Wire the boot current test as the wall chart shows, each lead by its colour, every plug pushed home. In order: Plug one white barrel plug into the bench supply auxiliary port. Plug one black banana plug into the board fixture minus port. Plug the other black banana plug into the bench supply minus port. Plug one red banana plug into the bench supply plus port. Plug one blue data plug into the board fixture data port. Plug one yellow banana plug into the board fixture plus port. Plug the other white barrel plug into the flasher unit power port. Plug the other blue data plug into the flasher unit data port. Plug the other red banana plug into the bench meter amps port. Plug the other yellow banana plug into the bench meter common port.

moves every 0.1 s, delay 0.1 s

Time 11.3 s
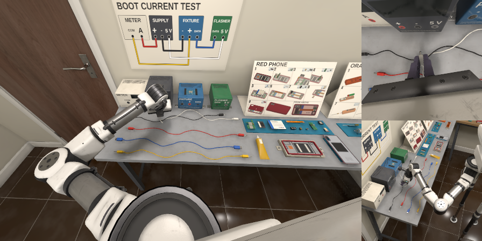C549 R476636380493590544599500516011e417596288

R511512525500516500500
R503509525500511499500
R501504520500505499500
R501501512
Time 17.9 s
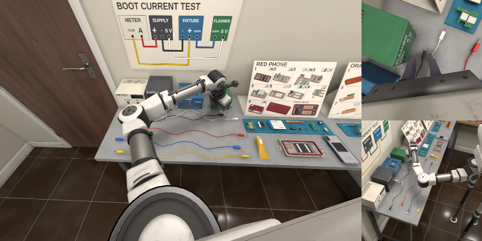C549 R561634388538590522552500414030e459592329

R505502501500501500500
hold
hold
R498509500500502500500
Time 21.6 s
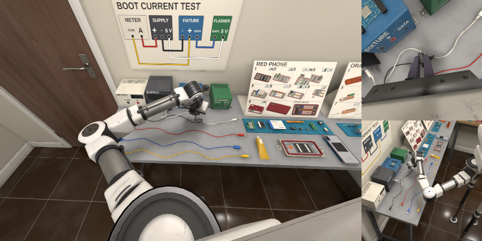C549 R522634379518590540591500459011e433594311

R454505507500482501500e485503482
R459509512500482501500e490501488
R474512521500484501500
R489512526500487500500
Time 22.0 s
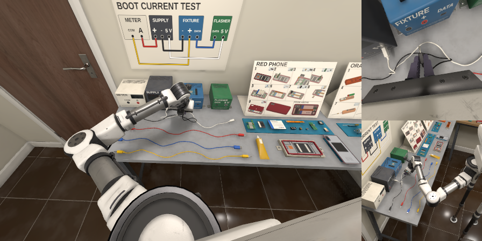C549 R504637383507590543599500485011e427595304

R499509524500492500500
R501504520501496500500
R501501512
R500500504
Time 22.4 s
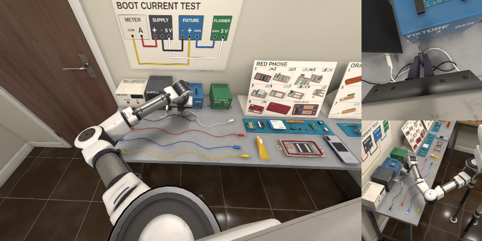C549 R503640393502590544600500496011e431596308

hold
hold
R502500502
R504500505500500499500
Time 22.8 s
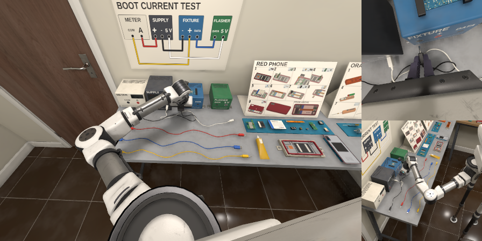C549 R503640393502590544600500495011e431597309

R503500507
R501500506500500499500
R500500505
R500500505
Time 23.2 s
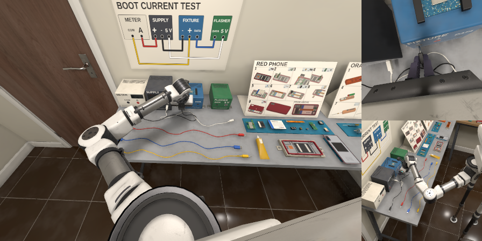C549 R504640396504590544600498495011e433597310

R500500505
R500500504
R500500503
hold
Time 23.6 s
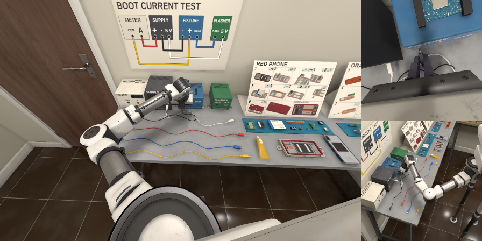C549 R504640397504590544600498495011e434597311

hold
R500500504
R500500507
R500500509
R500500509
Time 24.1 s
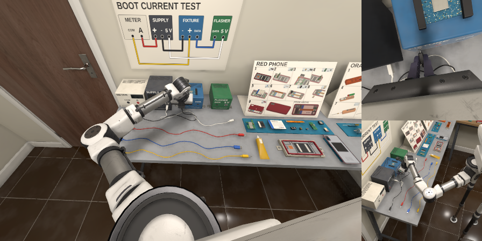C549 R504640398504590544600498495011e434597312

R500500510e503495504
R500500511
R500500509
hold
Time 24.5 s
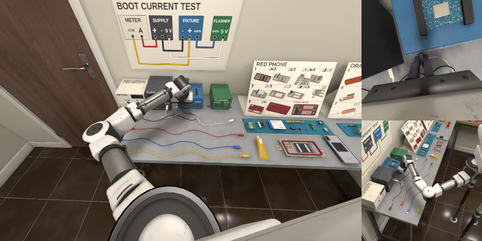C549 R504640400503590543600498495011e435596313

hold
R500500503
R500500499
R500500498
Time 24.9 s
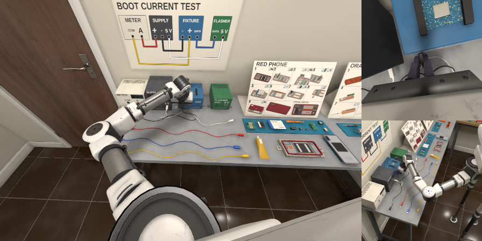C549 R504640400503590543600498496011e435596313

R500500498
hold
hold
R500500498499500500513
hold
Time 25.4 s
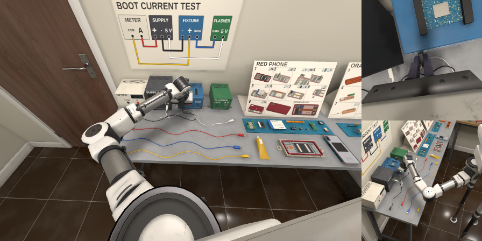C549 R504640400504589545600498496011e435596312

hold
hold
hold
hold
R500492492
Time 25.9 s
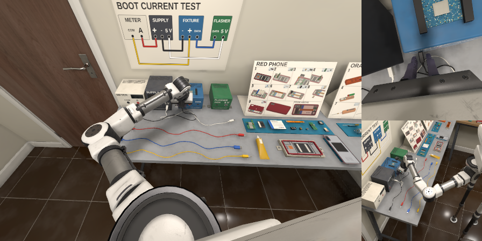C549 R504641399504590544600498496024e435596312

R499484484500499500500
R498477476500494500500
R497475472500487500500
R492475472500483500500e492486495
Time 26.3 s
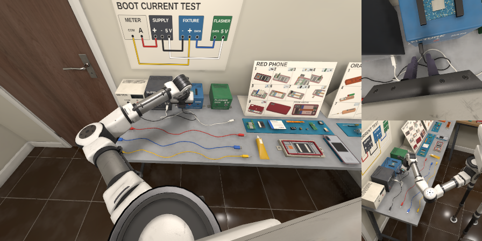C549 R504633392501590544600498501024e432594310

R485477473500481501500
R474482480500480501500
R464490488499480500500
R459498496499480500500
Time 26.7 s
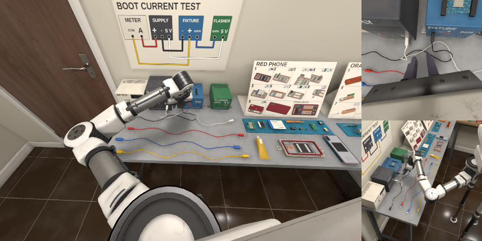C549 R495625382488589543596499529024e428590307

R457502500500480500500e490500487
R458503502500480500500e490497488
R458503502500480500500
R457504502500480501500
